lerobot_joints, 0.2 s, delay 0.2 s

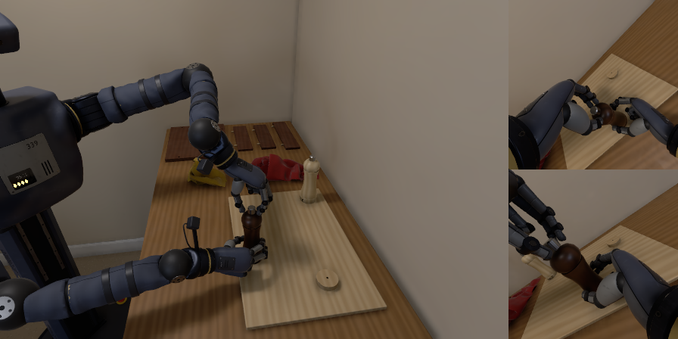R joints 50 -2 -63 60 -121 18 -120, 612 239 934, -10 93 -36, 99 11 0, 39, tips 16 18 124, 26 71 125, 7 73 126, -10 43 56, -22 42 51. L joints 110 44 -110 100 65 -77 87, 609 242 1046, 0 -1 -100, -89 -45 0, 27, tips 15 -25 124, 24 -68 126, 6 -68 126, -10 -40 66, -22 -39 59. Torso joints 704. Base. Camera 929 -285 1537, -43 74 -52, 86 50 -1
{"right_j1.pos": 50.4, "right_j2.pos": -2.1, "right_j3.pos": -62.9, "right_j4.pos": 60.2, "right_j5.pos": -121.3, "right_j6.pos": 17.6, "right_j7.pos": -120.2, "right_grip.pos": 41, "right_thumb_x.pos": 16.0, "right_thumb_y.pos": 17.6, "right_thumb_z.pos": 124.3, "right_index_x.pos": 26.0, "right_index_y.pos": 70.8, "right_index_z.pos": 125.4, "right_middle_x.pos": 7.4, "right_middle_y.pos": 73.0, "right_middle_z.pos": 125.5, "right_ring_x.pos": -9.7, "right_ring_y.pos": 43.1, "right_ring_z.pos": 55.8, "right_little_x.pos": -22.0, "right_little_y.pos": 42.1, "right_little_z.pos": 51.0, "left_j1.pos": 109.7, "left_j2.pos": 44.2, "left_j3.pos": -110.3, "left_j4.pos": 100.2, "left_j5.pos": 65.4, "left_j6.pos": -76.5, "left_j7.pos": 86.9, "left_grip.pos": 29, "left_thumb_x.pos": 15.2, "left_thumb_y.pos": -25.4, "left_thumb_z.pos": 124.4, "left_index_x.pos": 23.6, "left_index_y.pos": -68.3, "left_index_z.pos": 125.6, "left_middle_x.pos": 6.4, "left_middle_y.pos": -67.5, "left_middle_z.pos": 125.7, "left_ring_x.pos": -10.1, "left_ring_y.pos": -40.3, "left_ring_z.pos": 65.7, "left_little_x.pos": -21.6, "left_little_y.pos": -38.7, "left_little_z.pos": 59.3, "t1.pos": 704.1, "forward.pos": 0.0, "left.pos": 0.0, "turn_left.pos": 0.0}

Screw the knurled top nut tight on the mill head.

{"right_j1.pos": 50.3, "right_j2.pos": -2.2, "right_j3.pos": -63.7, "right_j4.pos": 59.1, "right_j5.pos": -120.3, "right_j6.pos": 17.3, "right_j7.pos": -121.3, "right_grip.pos": 25, "right_thumb_x.pos": 11.9, "right_thumb_y.pos": 56.8, "right_thumb_z.pos": 111.2, "right_index_x.pos": 22.4, "right_index_y.pos": 50.1, "right_index_z.pos": 118.6, "right_middle_x.pos": 5.6, "right_middle_y.pos": 52.6, "right_middle_z.pos": 118.3, "right_ring_x.pos": -9.8, "right_ring_y.pos": 43.3, "right_ring_z.pos": 55.6, "right_little_x.pos": -21.4, "right_little_y.pos": 41.3, "right_little_z.pos": 50.9, "left_j1.pos": 107.0, "left_j2.pos": 27.5, "left_j3.pos": -110.9, "left_j4.pos": 80.4, "left_j5.pos": 77.8, "left_j6.pos": -103.1, "left_j7.pos": 126.3, "left_grip.pos": 29, "left_thumb_x.pos": 15.3, "left_thumb_y.pos": -24.8, "left_thumb_z.pos": 124.4, "left_index_x.pos": 23.6, "left_index_y.pos": -68.3, "left_index_z.pos": 125.6, "left_middle_x.pos": 6.4, "left_middle_y.pos": -67.4, "left_middle_z.pos": 125.7, "left_ring_x.pos": -10.2, "left_ring_y.pos": -40.1, "left_ring_z.pos": 65.8, "left_little_x.pos": -20.6, "left_little_y.pos": -39.0, "left_little_z.pos": 59.4, "t1.pos": 704.0, "forward.pos": 0.2, "left.pos": 0.0, "turn_left.pos": 0.0}
